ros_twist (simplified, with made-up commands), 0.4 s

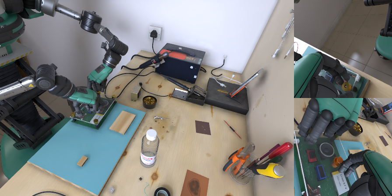R 548 -29 61, 1 -1 -100, 63 78 0, 47, tips 15 16 124, 24 78 125, 6 78 125, -10 41 65, -22 40 58. L 502 93 63, 2 -2 -100, 48 88 -1, 20, tips 16 -29 124, 24 -64 125, 7 -64 125, -10 -42 58, -22 -41 52. Base. Camera 926 -399 558, -27 72 -64, 91 41 7

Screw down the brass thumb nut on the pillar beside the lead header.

right_twist: {linear: {x: 0.000, y: 0.000, z: 0.000}, angular: {x: 0.00, y: 0.00, z: 0.00}}
right_gripper: {position: 0.048}
right_thumb: {thumb_x: 0.000, thumb_y: 0.000, thumb_z: 0.000}
right_index: {index_x: 0.000, index_y: 0.000, index_z: 0.000}
right_middle: {middle_x: 0.000, middle_y: 0.000, middle_z: 0.000}
right_ring: {ring_x: 0.000, ring_y: 0.000, ring_z: 0.000}
right_little: {little_x: 0.000, little_y: 0.000, little_z: 0.000}
left_twist: {linear: {x: 0.001, y: 0.002, z: -0.001}, angular: {x: 0.01, y: 0.01, z: 1.37}}
left_gripper: {position: 0.020}
left_thumb: {thumb_x: 0.000, thumb_y: 0.000, thumb_z: 0.000}
left_index: {index_x: 0.000, index_y: -0.003, index_z: 0.000}
left_middle: {middle_x: 0.000, middle_y: 0.000, middle_z: 0.000}
left_ring: {ring_x: 0.000, ring_y: 0.001, ring_z: 0.010}
left_little: {little_x: 0.002, little_y: 0.007, little_z: 0.009}
cmd_vel: {linear: {x: 0.000, y: 0.000}, angular: {z: 0.000}}
